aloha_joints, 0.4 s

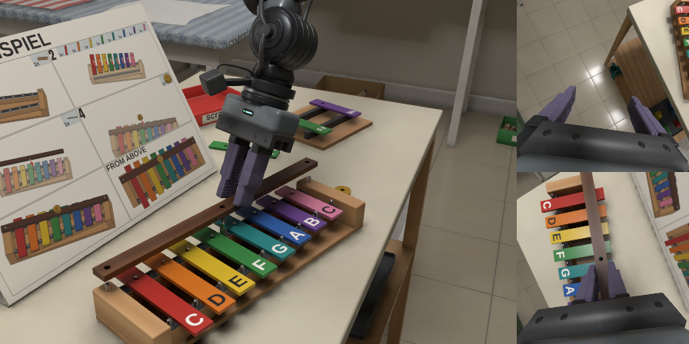R joints 44 51 -67 83 -44 -30 -84, 568 -341 84, 42 3 -91, 5 -100 0, 21. L joints 86 31 -118 113 -48 -35 -32, 456 93 164, 40 -15 -91, -26 -97 5, 94. Torso joints 529. Base. Camera 1030 160 474, -63 -62 -47, -71 70 2
[1.500, 0.543, -2.052, 1.973, -0.837, -0.615, -0.553, 1.00, 0.771, 0.896, -1.166, 1.443, -0.763, -0.516, -1.466, 0.22, 0.529, 0.000, 0.000, 0.000]

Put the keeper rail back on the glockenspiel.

[1.499, 0.544, -2.052, 1.973, -0.837, -0.615, -0.554, 1.00, 0.778, 0.877, -1.166, 1.435, -0.770, -0.528, -1.458, 0.00, 0.529, 0.000, 0.000, 0.000]
